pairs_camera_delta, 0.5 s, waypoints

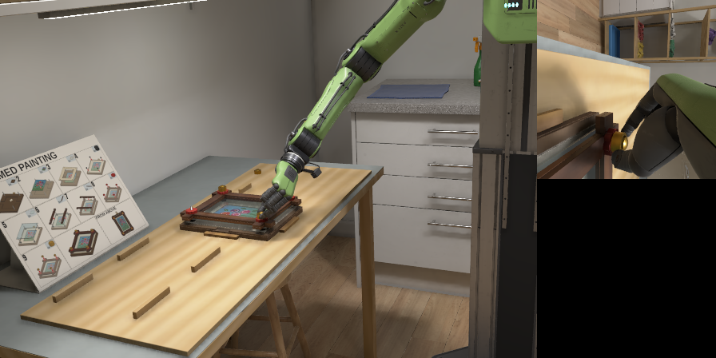R -15 85 1626, -69 71 14, 11 29 -95, 9, tips 15 30 124, 16 64 125, 7 44 73, -10 40 65. Base. Camera 648, -7 -95 -30

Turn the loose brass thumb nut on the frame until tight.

position x=-2 y=-1 z=-2 rotation rx=+0.4 ry=+28.7 rz=-3.4 grip=-9 thumb thumb_x=+2 thumb_y=+19 thumb_z=-6 index index_x=+3 index_y=-19 index_z=-7 middle middle_x=+0 middle_y=+0 middle_z=-6 ring ring_x=+0 ring_y=+0 ring_z=-6 | base forward=+0 left=+0 turn_left=+0.0
